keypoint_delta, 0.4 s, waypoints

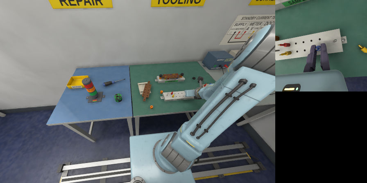R 386 521 429, -7 76 65, 99 0 11, 12. Base. Camera 585, 0 77 64, 100 0 0

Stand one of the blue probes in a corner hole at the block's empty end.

R500504498510500502491500500 B500500500
